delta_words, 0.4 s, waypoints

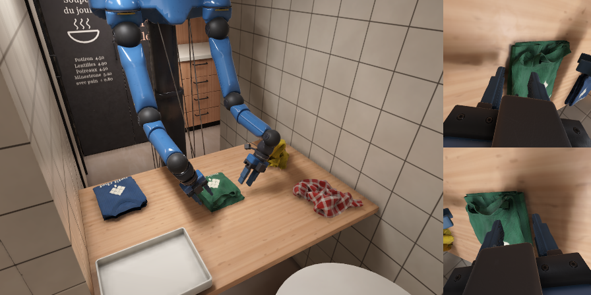R -63 763 868, 40 89 22, -77 46 -45, 48. L 112 763 970, -47 85 -25, -76 -53 -37, 40. Base. Camera 829, 1 52 86, 100 -1 0

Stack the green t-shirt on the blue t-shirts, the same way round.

R right 17 down 43 away 10 tipaway 1 cw 2 tipright 1 L left 21 down 43 near 10 ccw 2 tipleft 1 B500500500
